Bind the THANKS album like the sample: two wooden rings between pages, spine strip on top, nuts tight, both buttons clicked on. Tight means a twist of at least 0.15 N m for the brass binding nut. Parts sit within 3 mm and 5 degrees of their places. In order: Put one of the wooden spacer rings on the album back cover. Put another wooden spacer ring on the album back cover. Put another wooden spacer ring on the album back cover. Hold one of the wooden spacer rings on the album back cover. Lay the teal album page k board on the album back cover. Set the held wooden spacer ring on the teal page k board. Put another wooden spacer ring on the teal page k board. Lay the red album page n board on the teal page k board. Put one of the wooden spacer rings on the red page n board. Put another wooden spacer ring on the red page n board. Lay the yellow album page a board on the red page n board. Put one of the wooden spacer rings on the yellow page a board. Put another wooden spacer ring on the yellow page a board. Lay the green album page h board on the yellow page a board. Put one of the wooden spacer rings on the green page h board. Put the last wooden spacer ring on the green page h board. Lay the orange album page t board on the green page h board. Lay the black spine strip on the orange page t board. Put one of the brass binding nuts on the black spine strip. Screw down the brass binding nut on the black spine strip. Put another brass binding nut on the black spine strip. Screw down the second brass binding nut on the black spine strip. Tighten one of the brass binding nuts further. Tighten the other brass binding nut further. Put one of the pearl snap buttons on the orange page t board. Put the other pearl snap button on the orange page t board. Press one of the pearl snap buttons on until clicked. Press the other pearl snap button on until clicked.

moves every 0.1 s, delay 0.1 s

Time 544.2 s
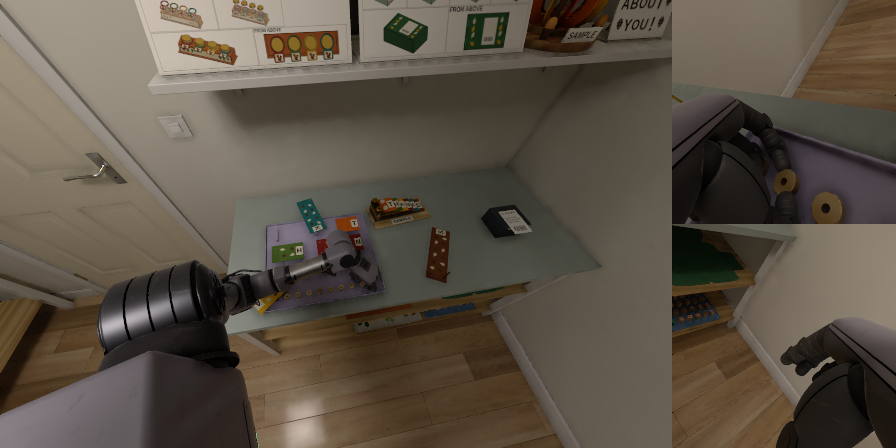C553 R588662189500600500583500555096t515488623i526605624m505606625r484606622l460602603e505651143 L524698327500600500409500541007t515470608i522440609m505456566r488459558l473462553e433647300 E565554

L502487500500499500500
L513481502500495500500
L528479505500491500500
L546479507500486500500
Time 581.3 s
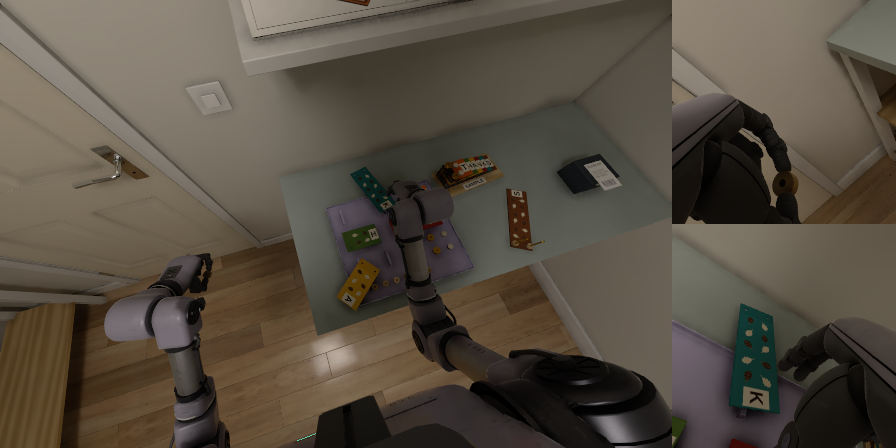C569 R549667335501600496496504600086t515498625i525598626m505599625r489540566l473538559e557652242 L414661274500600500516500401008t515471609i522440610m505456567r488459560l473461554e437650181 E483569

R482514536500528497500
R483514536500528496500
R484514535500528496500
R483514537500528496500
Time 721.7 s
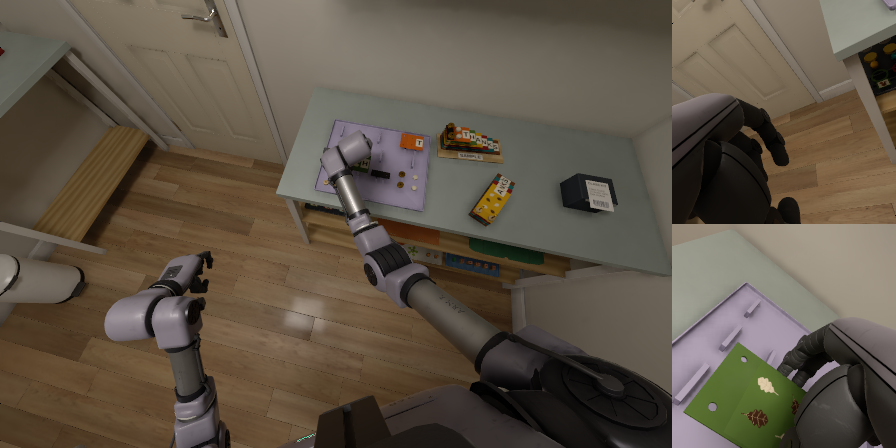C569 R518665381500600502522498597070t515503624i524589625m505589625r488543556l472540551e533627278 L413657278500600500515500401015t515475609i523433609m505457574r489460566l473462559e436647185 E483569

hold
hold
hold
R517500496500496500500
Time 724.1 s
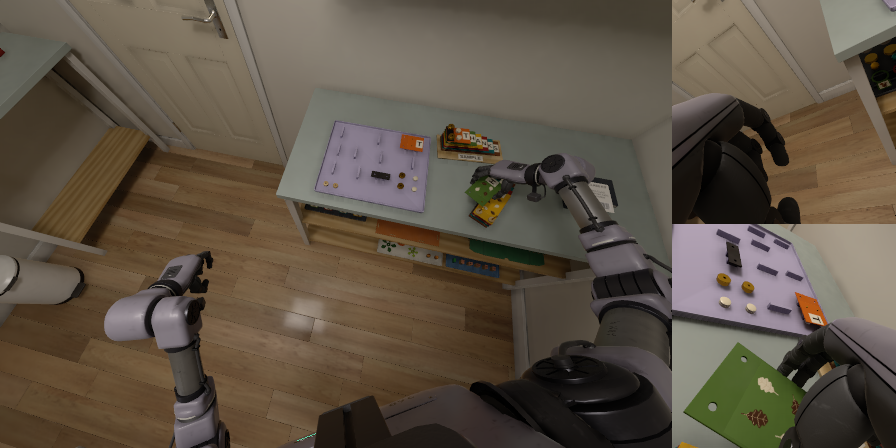C568 R639669351499600501431499572070t515503624i524588625m505589625r488543556l472540551e636602260 L414658277500600500515500401015t515475609i523433609m505457574r489460566l473462559e435647184 E483569

R531507492500492500500
R517505495500495500500
R511503497
hold
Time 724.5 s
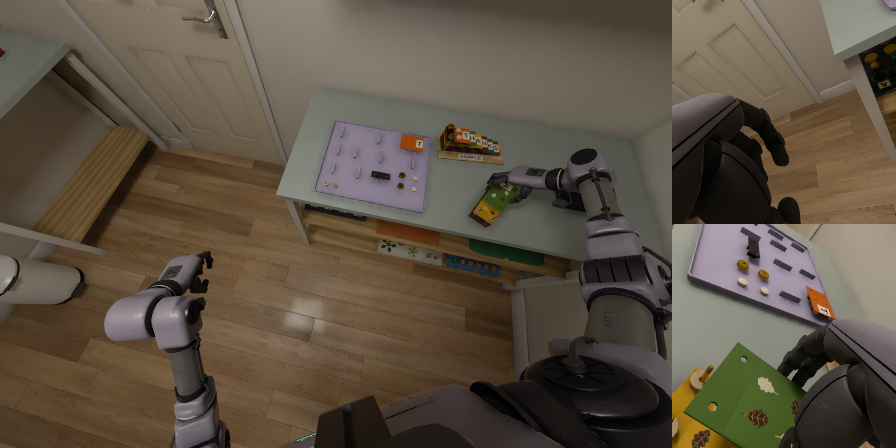C568 R648671349499600501425498566070t515503624i524588625m505589625r488543556l472540551e633603266 L413658277500600500515500401015t515475609i523433609m505457574r489460566l473462559e436647184 E483569

R501501499499499499500
hold
Rt500515500i500493500
hold
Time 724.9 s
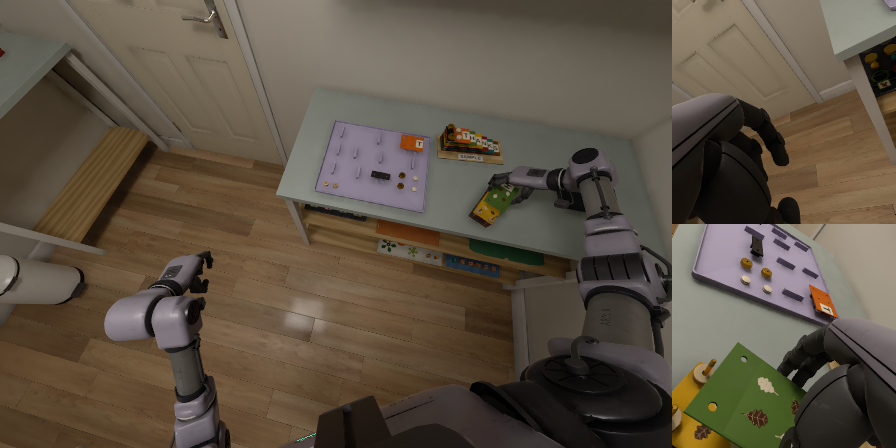C568 R648671349499600501424499565070t515503624i524589625m505589625r488543556l472540551e632603266 L413658277500600500515500401015t515475609i523433609m505457574r489460566l473462559e436647184 E483569

hold
R498501493501500500500
R495503486502500500500
R495507484502500500500
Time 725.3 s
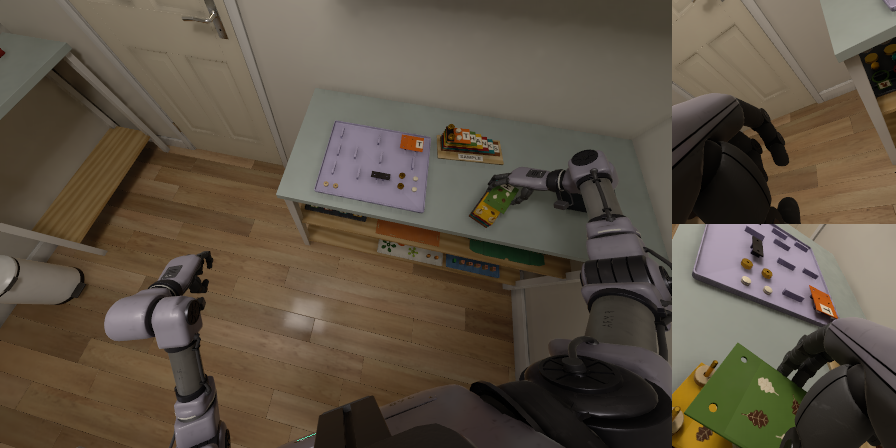C570 R645673341500600502425499566070t514503624i524588625m505589625r488543556l472540551e633602256 L410658273500600500514500401015t515475609i523433609m505457574r489460566l473462559e432648180 E483569

R496509490
R497508496
R499505499
R500503499
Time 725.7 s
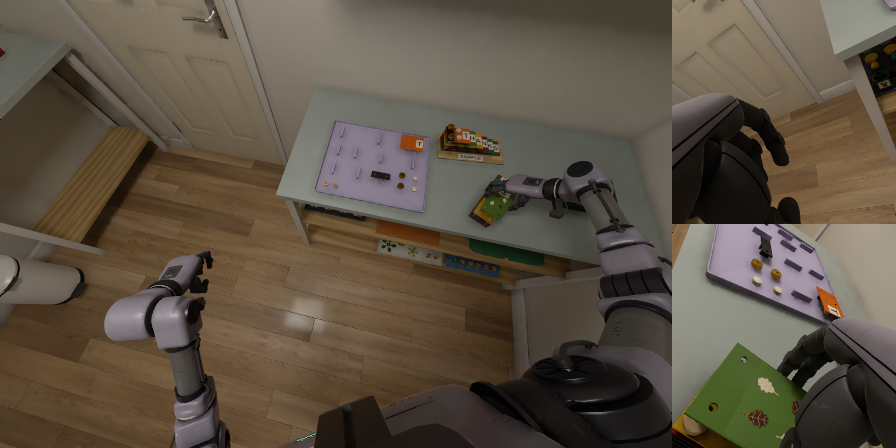C568 R646675344499600503424498565070t514503624i524588625m505589625r488543556l472540551e637601258 L413658277500600500515500401015t515475609i523433609m505457574r489460566l473462559e436647184 E483569

hold
R500501499
R501501500
R501501501
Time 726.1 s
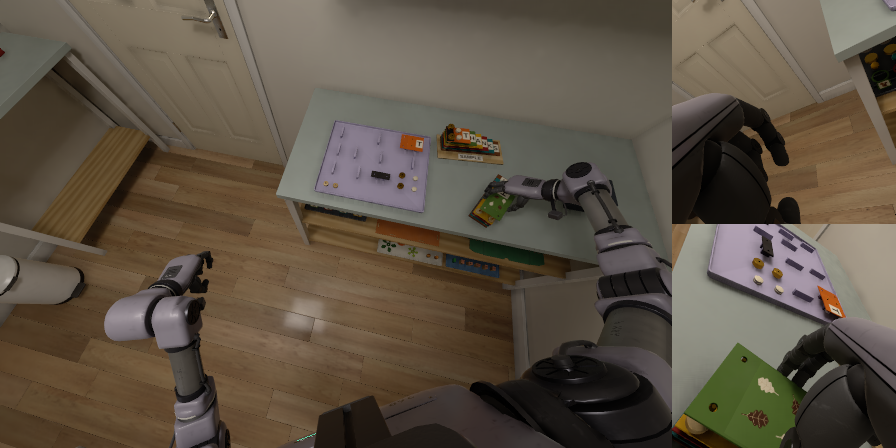C568 R646675343499600503424498565070t514503624i524588625m505589625r488543556l472540551e637601258 L413658277500600500515500401015t515475609i523433609m505457574r489460566l473462559e436647184 E483569

R501501502
R499501502
R498501501
R498501499
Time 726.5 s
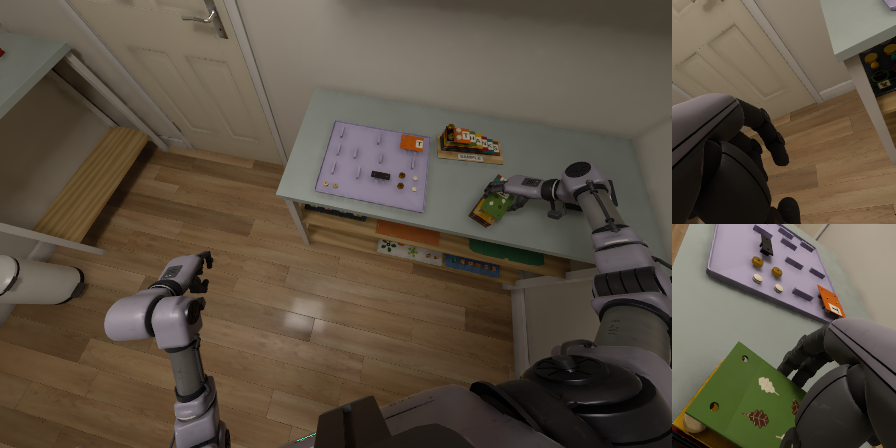C568 R646676344499600503424498565070t514503624i524588625m505589625r488543556l472540551e636602259 L413658277500600500515500401015t515475609i523433609m505457574r489460566l473462559e436647184 E483569

Rt502515500
R501501499
R501502500
R501503500
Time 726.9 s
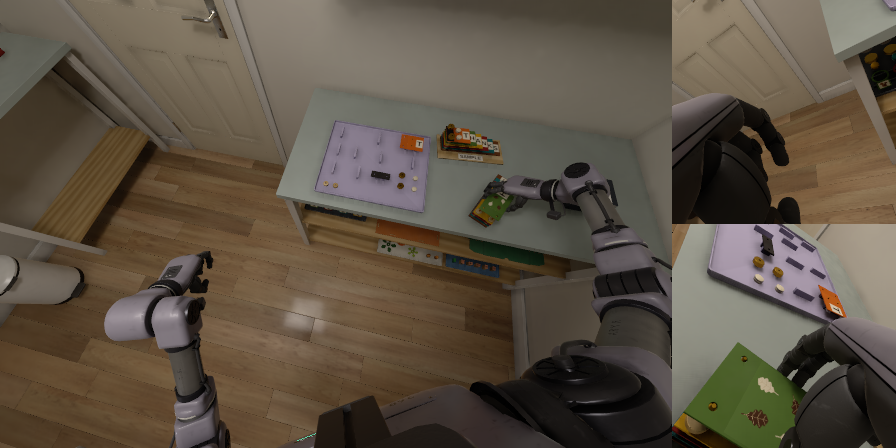C568 R646676344499600503424498565070t515503624i524588625m505589625r488543556l472540551e636602259 L413658277500600500515500401015t515475609i523433609m505457574r489460566l473462559e436647184 E483569

R500503500
R500502500
hold
hold
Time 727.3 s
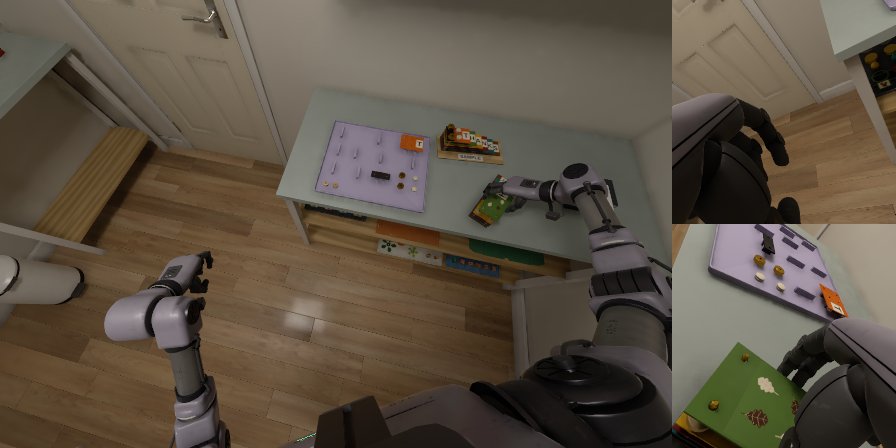C568 R646677344499600503424498565070t515503624i524589625m505589625r488543556l472540551e636603259 L413658277500600500515500401015t515475609i523433609m505457574r489460566l473462559e436647184 E483569

hold
R501501501500499500500
hold
R500501500
hold
R500501499
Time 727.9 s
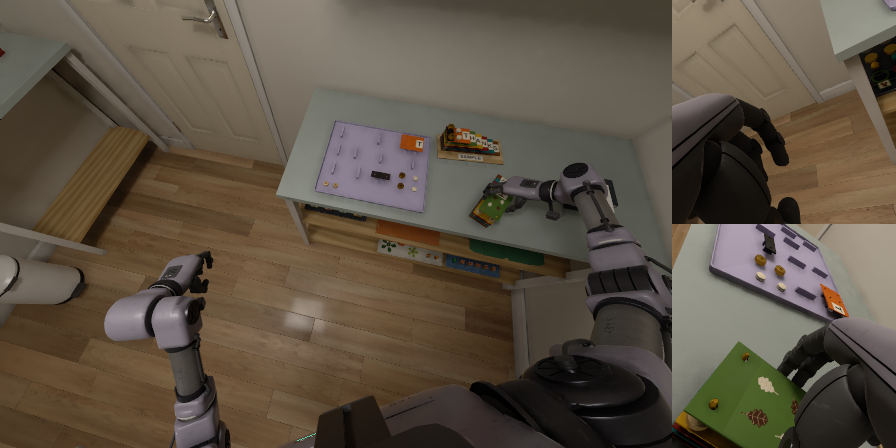C568 R646678344499600503424498565070t515503624i524589625m505589625r488543556l472540551e635603260 L413658277500600500515500401015t515475609i523433609m505457574r489460566l473462559e436647184 E483569

hold
hold
R500501500
R500502500
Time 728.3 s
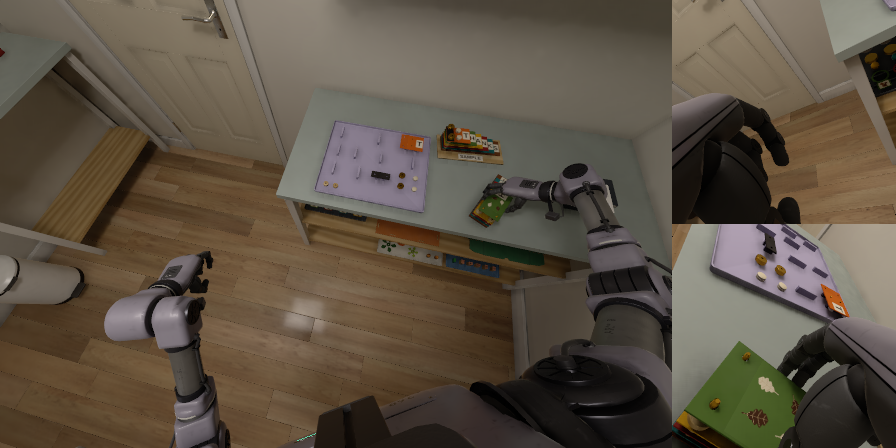C568 R646678344499600503424498565070t515503624i524589625m505589625r488543556l472540551e635603260 L413658277500600500515500401015t515475609i523433609m505457574r489460566l473462559e436647184 E483569

R500502500
R500502500
R500505500
R500508500
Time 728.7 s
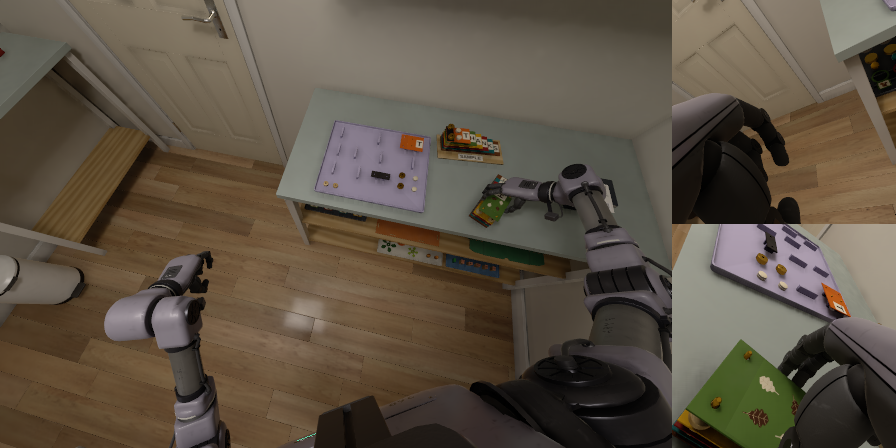C568 R646679344499600503424498565070t515503624i524589625m505589625r488543556l472540551e635604260 L413658277500600500515500401015t515475609i523433609m505457574r489460566l473462559e436647184 E483569

R500508500
R500506500
R500503500t500514500i500493500
hold
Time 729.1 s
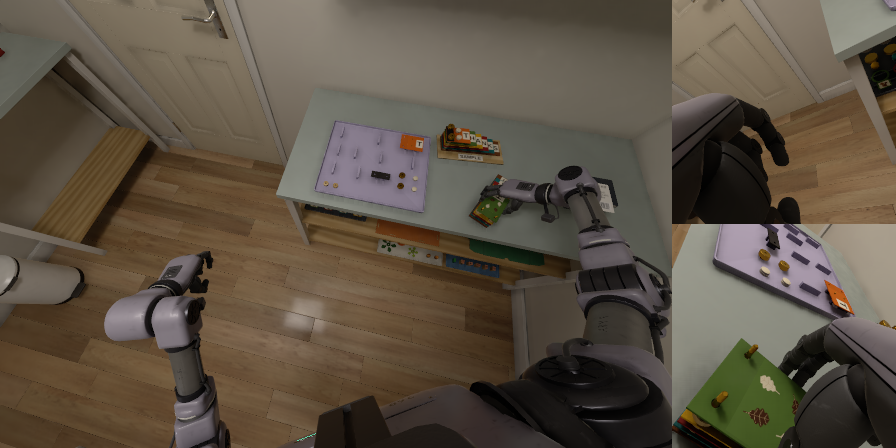C568 R646682344499600503424498565070t515504624i524588625m505588625r488543556l472540551e633606262 L413658277500600500515500401015t515475609i523433609m505457574r489460566l473462559e436647184 E483569

hold
Rt500511500i500495500m500494499
Rt500504500i500498500m500498500
Rt500499500i500501500m500501500
hold
Rt500499500i500501500m500501500
Ri500501500m500501500
Rt500497500i500503500m500503500
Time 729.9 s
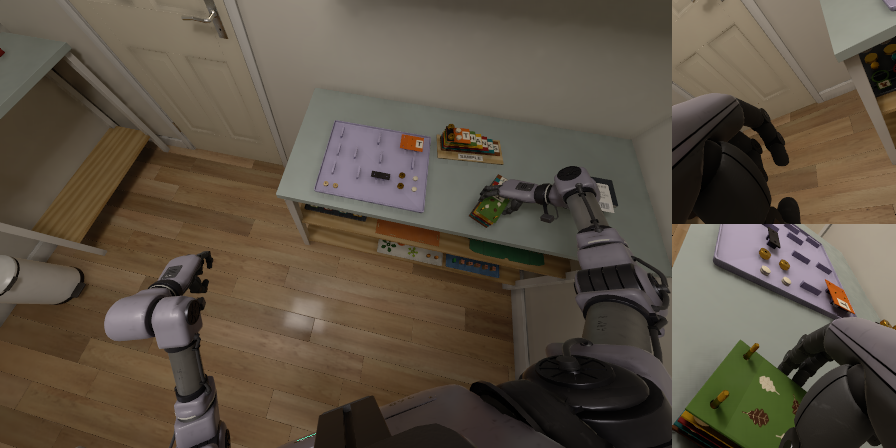C568 R646682344499600503424498565074t515501624i524590625m505590625r488543556l472540551e633606262 L413658277500600500515500401015t515475609i523433609m505457574r489460566l473462559e436647184 E483569

Rt500494500i501508500m500507500r500499503l500499502
Rt500494500m500507500r500499505l500499504
Rt500497500r500499505l500499504
Rr500499505l500499505
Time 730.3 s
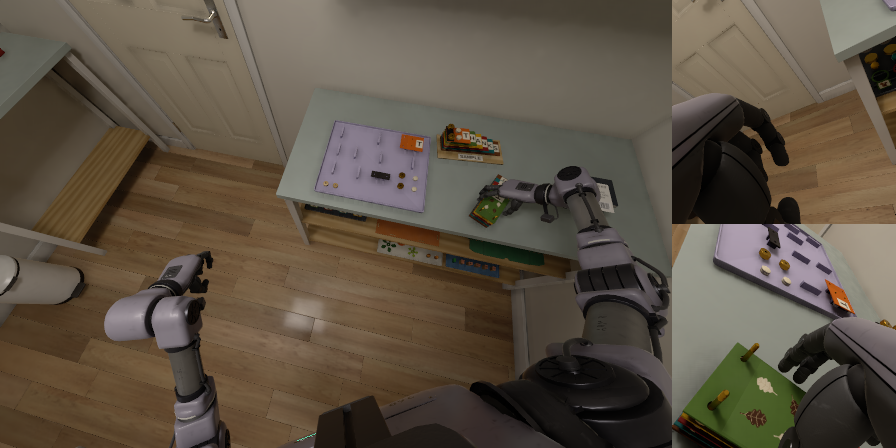C568 R646682344499600503424498565087t515495624i525598625m505597625r488542560l473539553e633606262 L413658277500600500515500401015t515475609i523433609m505457574r489460566l473462559e436647184 E483569

Rr500499504l500499504
Rr500498504l500499504
hold
R500499500
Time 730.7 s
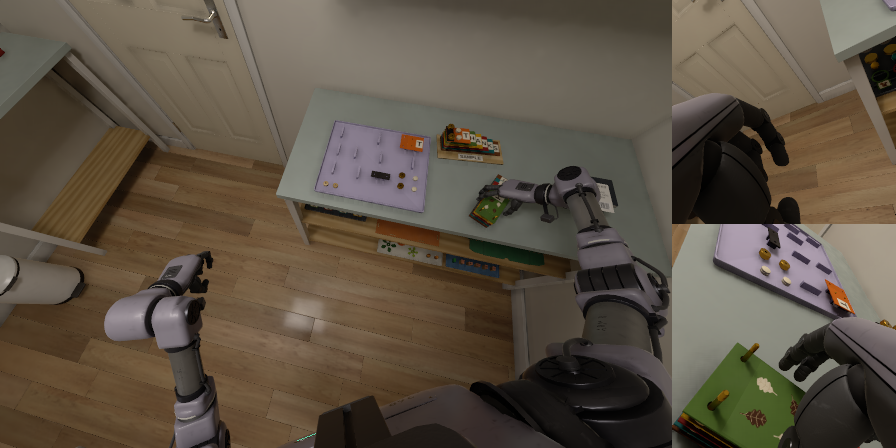C568 R646682344499600503424498565088t515495624i525598625m505598625r489540565l473538559e633606262 L413658277500600500515500401015t515475609i523433609m505457574r489460566l473462559e436647184 E483569

R501495500
R501489500
R501477500
R500467500499500500500
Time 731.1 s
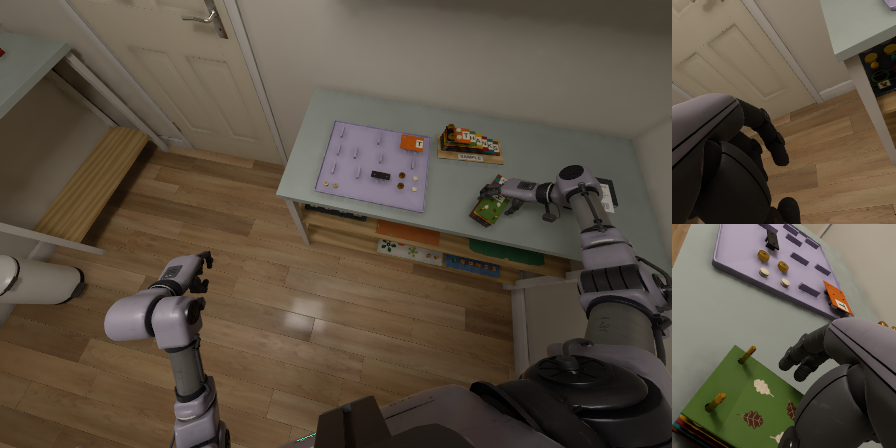C568 R646679344499600503424498565088t515495624i525598625m505598625r489540566l473538559e636603260 L413658277500600500515500401015t515475609i523433609m505457574r489460566l473462559e436647184 E483569

R500464501498500500500
R500470501497500500500
R499483500
hold
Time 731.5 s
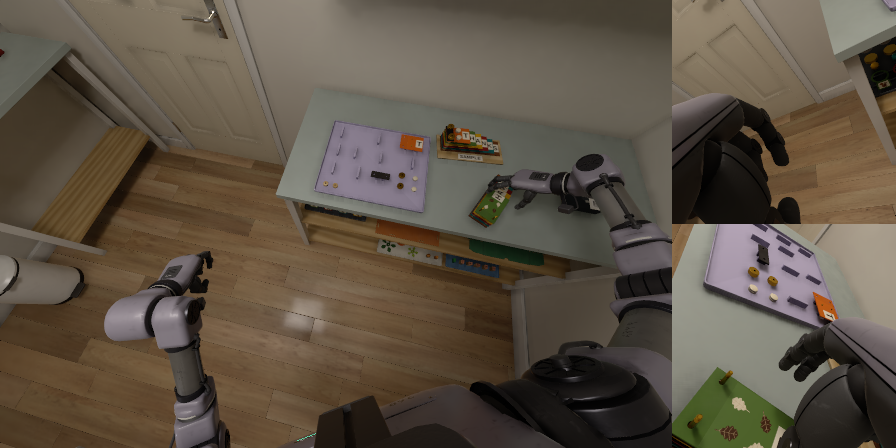C570 R644667338500600500424500565088t515495624i525598625m505598625r489540566l473538559e638594252 L410658273500600500514500401015t515475609i523433609m505457574r489460566l473462559e432648180 E483569

R500500499500500500500
hold
hold
hold
Rt500499500i500501500m500494500
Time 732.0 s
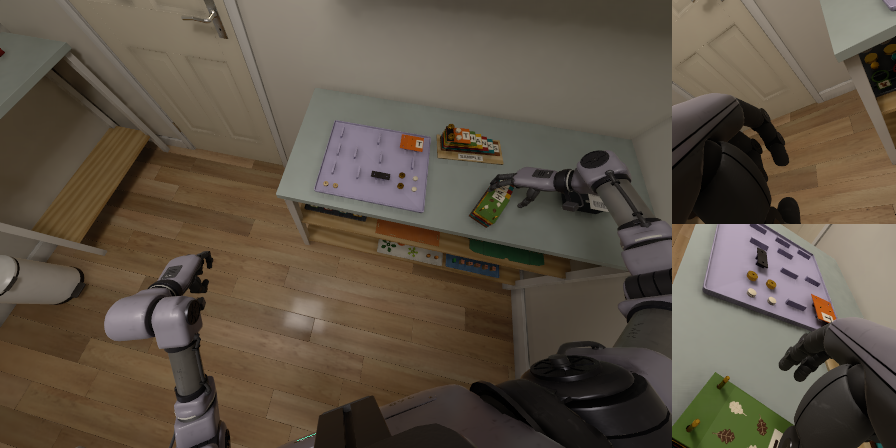C568 R646665344500600500424500565088t515495624i525598625m505598625r489540566l473538559e641593258 L413658277500600500515500401015t515475609i523433609m505457574r489460566l473462559e436647184 E483569

Rt500497500i500503500m500474493
Rt500494499i500505500m500452472
Rt500494499i500505500m500455455
Rm500475460
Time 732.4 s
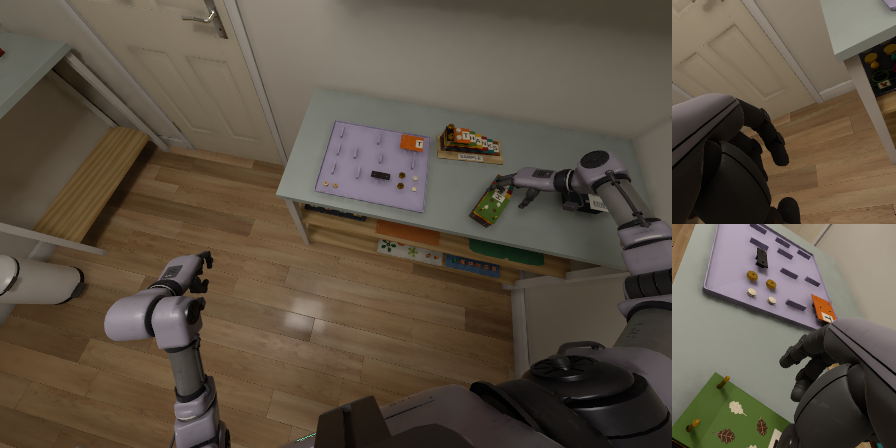C568 R646665344500600500424500565072t515489623i526604625m505546589r489540566l473538559e641593258 L413658277500600500515500401015t515475609i523433609m505457574r489460566l473462559e436647184 E483569

Ri500501500m500493481
Rm500498493
Rm500500496
R497501501t501501501i500498501
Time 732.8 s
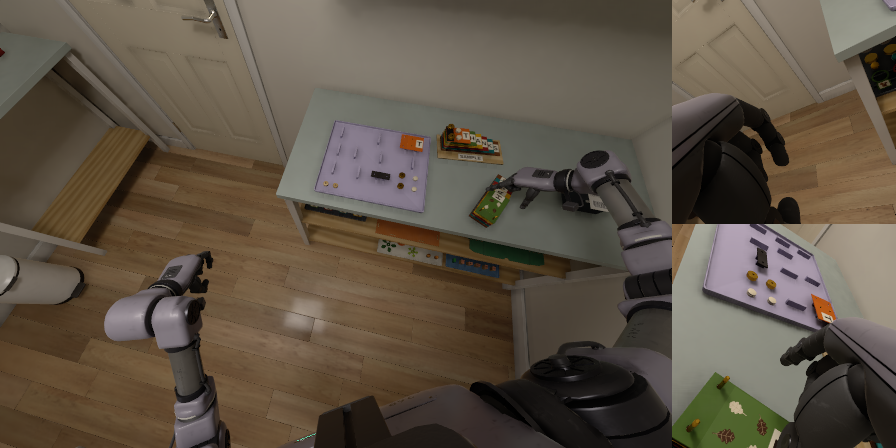C568 R646665344500600500424500565071t515488623i526605625m505543576r489540566l473538559e641593258 L413658277500600500515500401015t515475609i523433609m505457574r489460566l473462559e436647184 E483569

R483502503t500505501i499495501
R465504506500501500500t500508501i499492501
R450506509500502500500t500510501i499491500
R441508511500502500500t500511501i499495499
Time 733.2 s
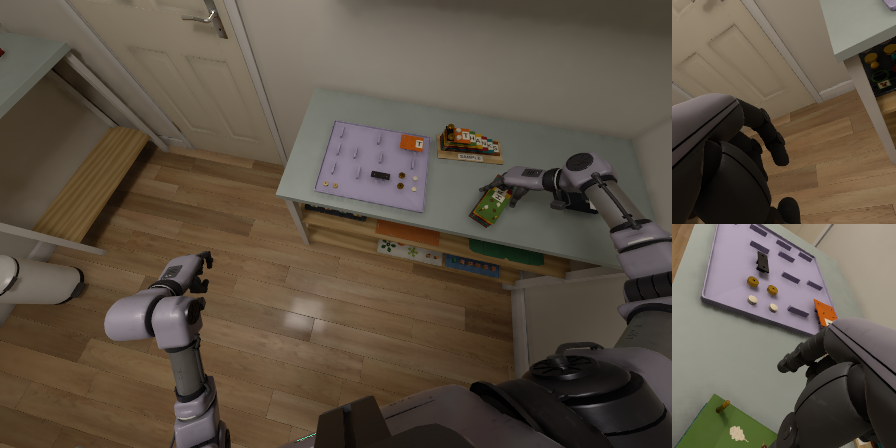C568 R634667346500600500425500566059t515495624i525594628m505544574r489540566l473538559e641595256 L413658277500600500515500401015t515475609i523433609m505457574r489460566l473462559e436647184 E483569

R437508512500502500500t500509500i500497498
R437508512500502500500i500496497
R435508512501502500500t500502496i500493492
R436508512501502500500t500505493i499491489
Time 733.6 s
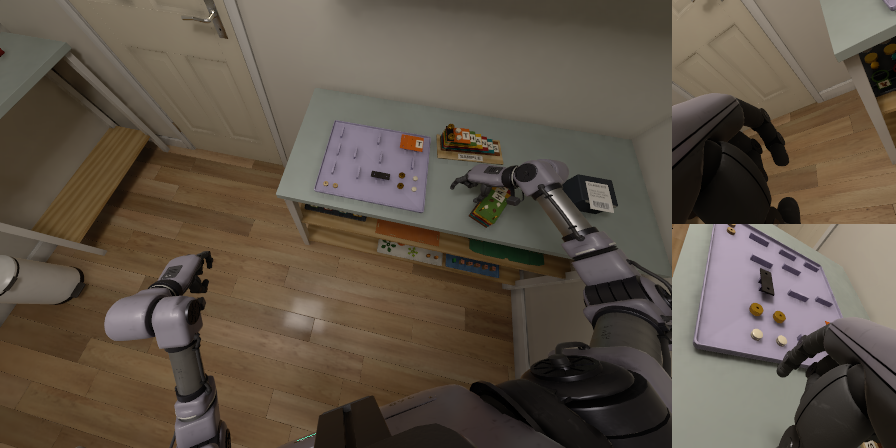C568 R606670351500600500427500568044t515505623i524584621m505544574r489540566l473538559e632611256 L413658277500600500515500401015t515475609i523433609m505457574r489460566l473462559e436647184 E483569

R436508512500502500500t500508489i499491487
R437508513500502500500t500509486i499491491
R436508513500502500500t500509490i499491495
R437508512500503500500t500510495i499491499
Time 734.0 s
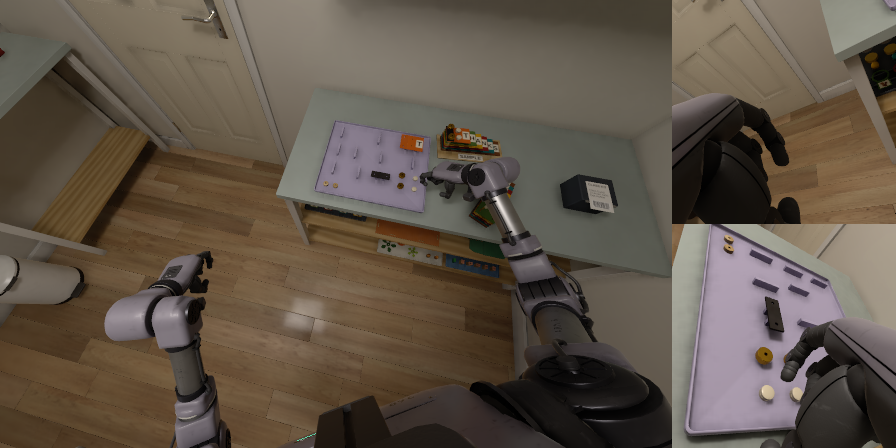C568 R583673356500600500429500570029t515515610i523574610m505544574r489540566l473538559e611630260 L413658277500600500515500401015t515475609i523433609m505457574r489460566l473462559e436647185 E483569

R438508511t500510499i499495500
R437508512501502500500t500506500i499496500
R437508512501502500500
R436508512500502500500i500499500
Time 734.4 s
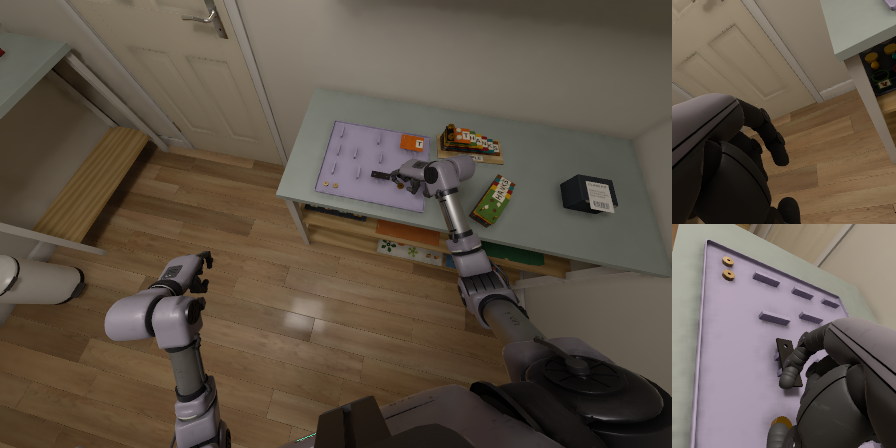C568 R557676360500600500431500572017t515524609i523568610m505544574r489540566l473538559e584640265 L413658277500600500515500401015t515475609i523433609m505457574r489460566l473462559e436647184 E483569

R437508511500502500500t500501500
R438507512500502499500t500498499i500498499
R437508512500502499500t501502498i500496498m500499498r500501499l500500499
R437508512500502500500t500501500i500501500m500499500r500500501l500500501
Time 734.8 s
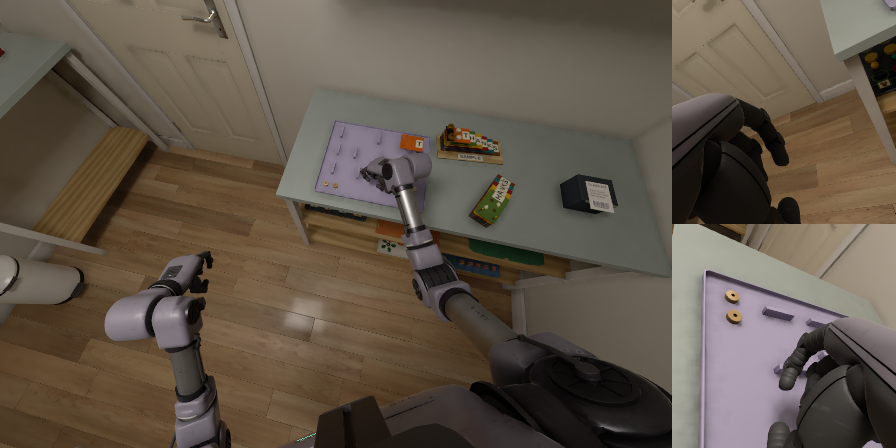C568 R531680365500600499433501574015t516524608i523565609m505544574r489540565l473538559e559639270 L413658277500600500515500401015t515475609i523433609m505457574r489460566l473462559e436647184 E483569

R437508511501502500500i500502501m500500501r500500501
R440508511501502500500l500500501
R453509509501502500500
R467510506
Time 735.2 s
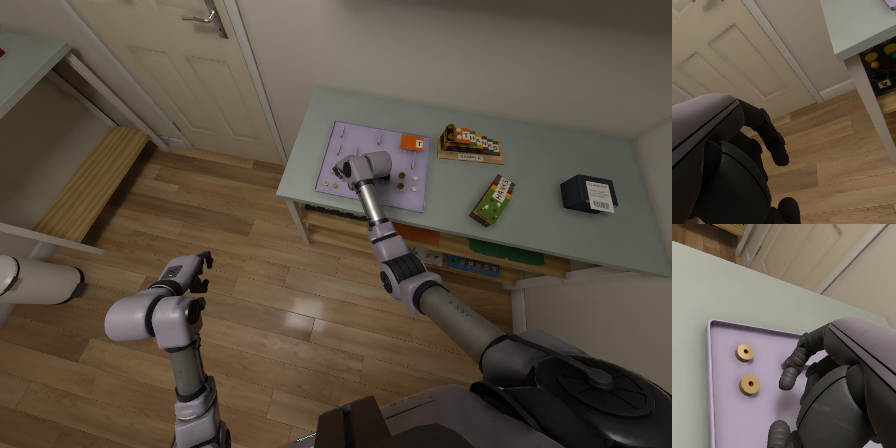C568 R507683370500600500435500576015t515526609i523567610m505544574r489540566l473538560e541633274 L413658277500600500515500401015t515475609i523433609m505457574r489460566l473462559e436647184 E483569

R484508503
R494504501
hold
R501500500
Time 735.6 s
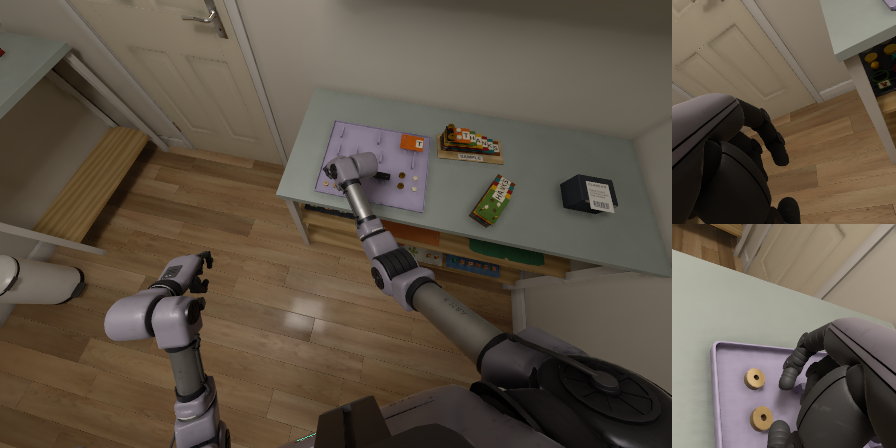C568 R503685370500600500436500576015t515526609i523567610m505544575r489540566l473538560e538631275 L413658277500600500515500401015t515475609i523433609m505457574r489460566l473462559e436647184 E483569

R501502500
R501512500
R500522501
R500523500
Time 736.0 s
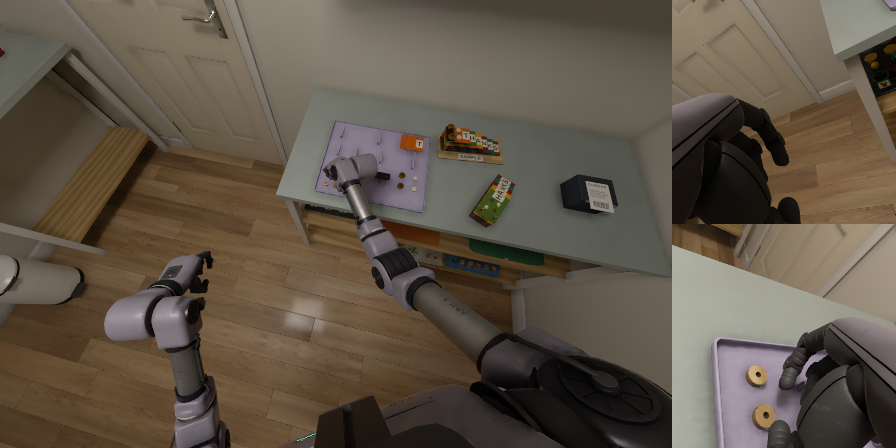C568 R503691371500600500436500576015t515526609i523567610m505544575r489540566l473538560e538630276 L413658277500600500515500401015t515475609i523433609m505457574r489460566l473462559e436647184 E483569

R500515500
R500508500
hold
hold
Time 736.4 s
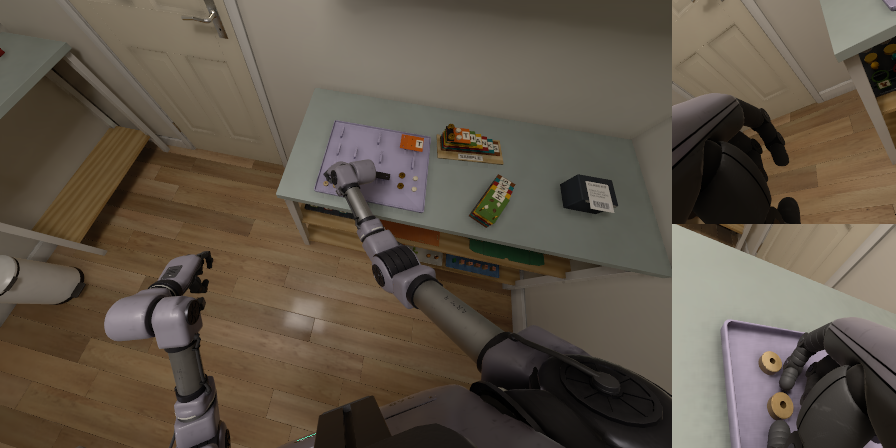C568 R503694371500600500436500576015t515526608i523567610m505544575r489540566l473538560e538630277 L413658277500600500515500401015t515475609i523433609m505457574r489460566l473462559e436647184 E483569

Rt500502500i500498500
Rt500506500i500495500
hold
Ri500495500
Ri500495500
Rt500497499i500499499
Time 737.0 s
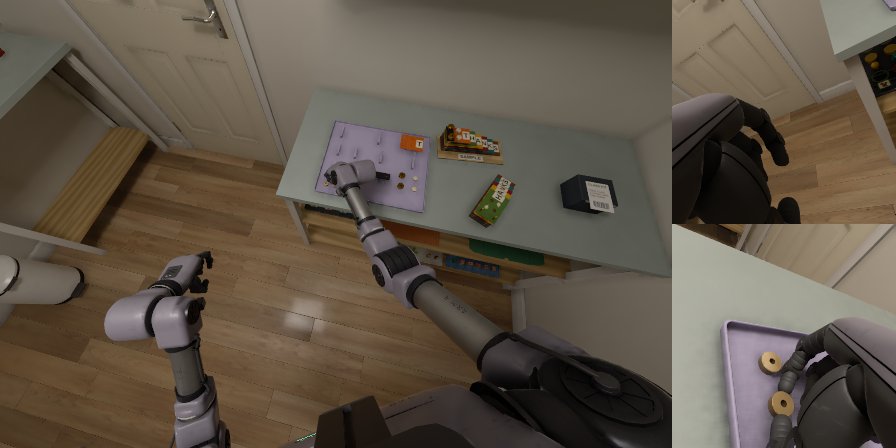C568 R503694371500600500436500576007t515530609i522561610m505544575r489540566l473538560e538630277 L413658277500600500515500401015t515475609i523433609m505457574r489460566l473462559e436647184 E483569

Rt501500498i500498498m500500498r500500498l500500498
Rt501502498i500498498m500500497r500500497
Rt501504499i500497499m500500497l500500497
Rt500504500m500500497r500500497
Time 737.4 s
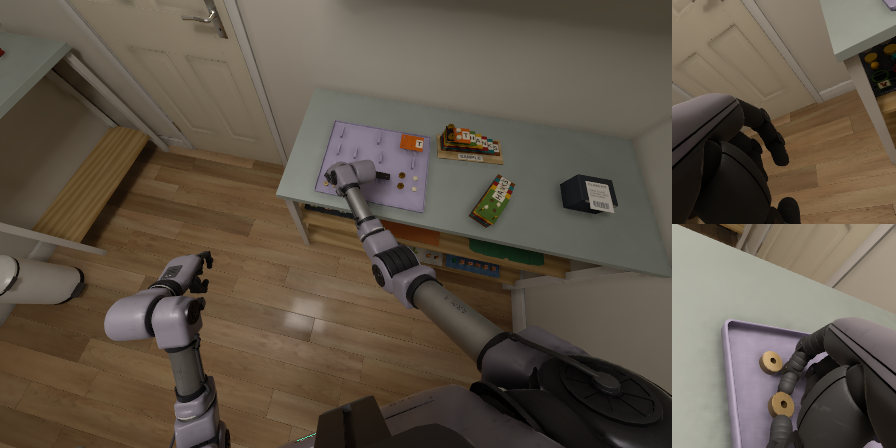C568 R503694371500600500436500576007t516530607i522561609m505544572r489540564l473538557e538630277 L413658277500600500515500401015t515475609i523433609m505457574r489460566l473462559e436647184 E483569

Ri500496500m500500497r500500497l500500498
Ri500496499m500500497l500500498
Rm500500497r500500497l500500498
R500500500t501504499i500495498m500500497l500500498
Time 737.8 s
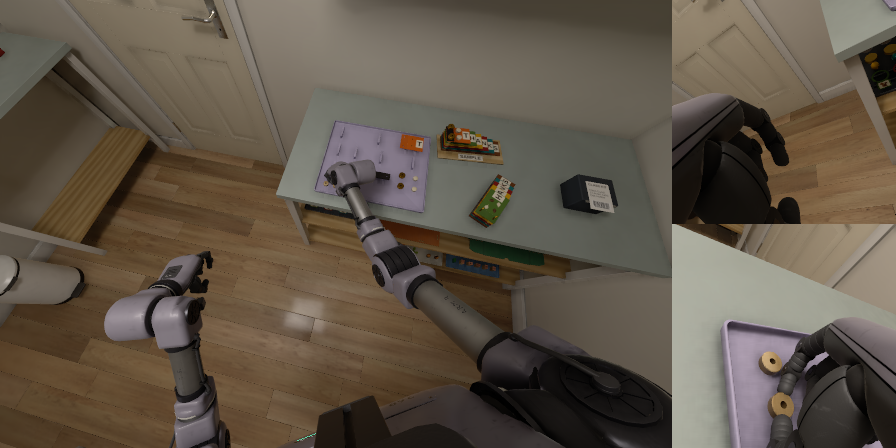C568 R503694371500600500436500576007t515530608i522560610m505544568r489540560l473538555e538630277 L413658277500600500515500401015t515475609i523433609m505457574r489460566l473462559e436647184 E483569

Rm500500497r500501498l500501498
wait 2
Rm500501499r500501499l500501499
R499500501
hold
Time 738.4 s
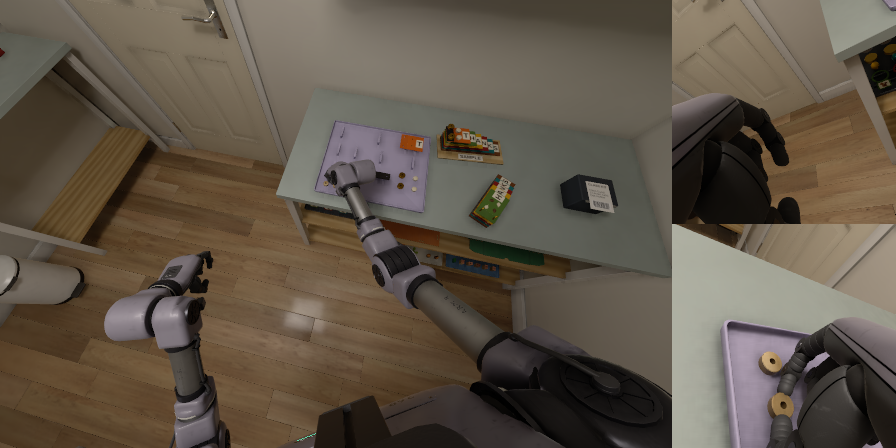C568 R503694371500600500436500576007t515530608i522560610m505545565r488541558l473539553e538630277 L413658277500600500515500401015t515475609i523433609m505457574r489460566l473462559e436647184 E483569

hold
hold
R500494500
R502487499
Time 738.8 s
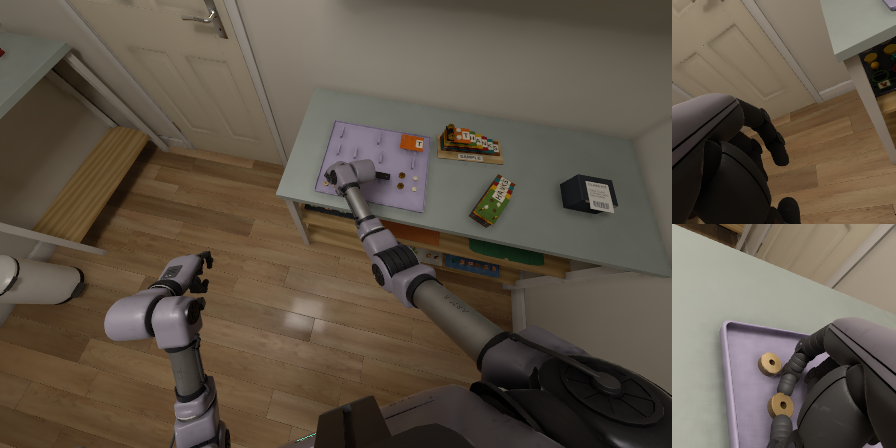C568 R503693371500600500436500576007t515530608i522560610m505545565r488542558l472539552e538630277 L413658277500600500515500401015t515475609i523433609m505457574r489460566l473462559e436647184 E483569

R514483496500498500500
R530483492500496500500
R548487489500493500500
R558490487499491500500
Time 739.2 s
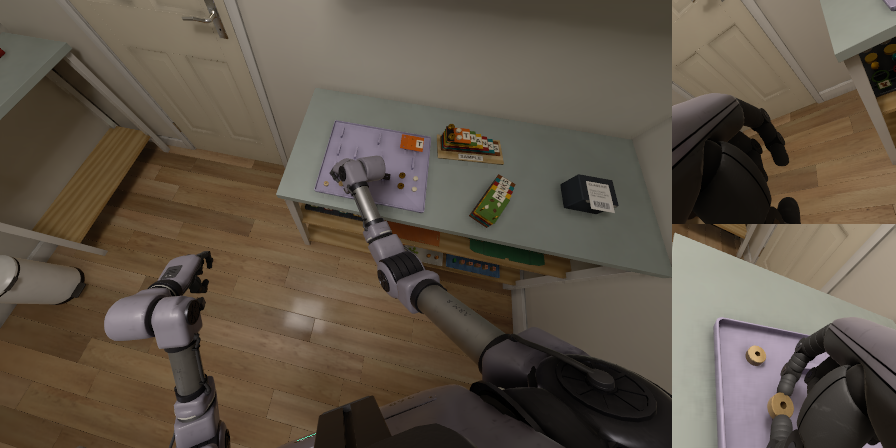C568 R514686368500600501432499573007t515530608i522560610m505545565r488542558l472539552e546635273 L413658277500600500515500401015t515475609i523433609m505457574r489460566l473462559e436647184 E483569

R563492486499490500500
R564491485499490500500
R565492484500490500500
R564492485500491500500
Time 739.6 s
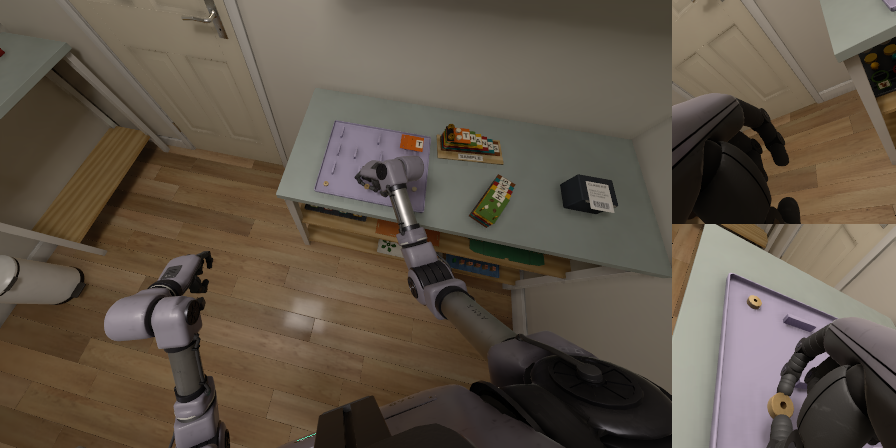C568 R539683362500600501422500563007t515530608i522560610m505545565r488542558l472539552e568640269 L413658277500600500515500401015t515475609i523433609m505457574r489460566l473462559e435647184 E483569

R564492485499491500500
R563491486499490500500
R564491485499490500500
R564492485499491501500
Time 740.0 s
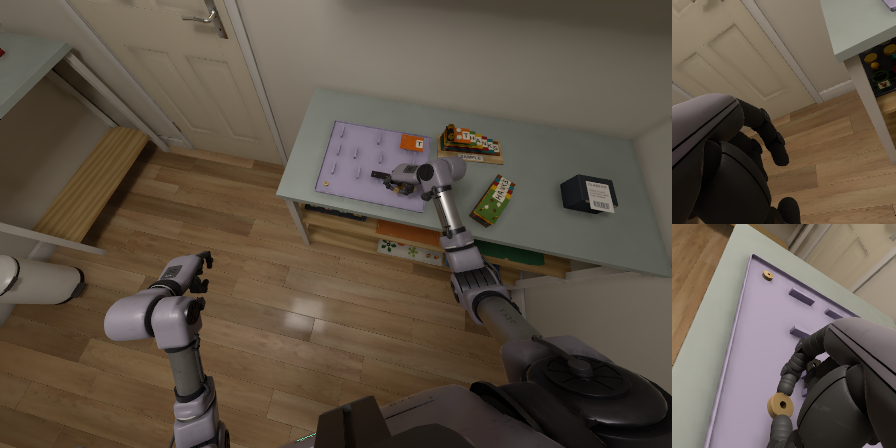C568 R565679356501600500414500552007t515530608i522560610m505545565r488542558l472539552e594636266 L413658277500600500515500401015t515475609i523433609m505457574r489460566l473462559e435647184 E483569

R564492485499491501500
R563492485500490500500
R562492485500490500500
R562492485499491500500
